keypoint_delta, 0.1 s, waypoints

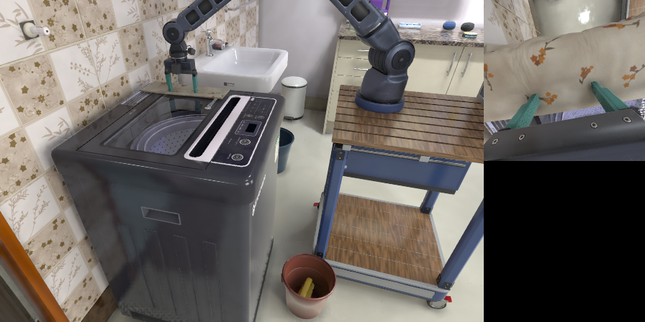R -247 458 1197, 0 100 0, 97 0 -24, 100. Camera 1391, -1 56 83, 100 1 0

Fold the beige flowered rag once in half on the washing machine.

R487505446500500501500501501
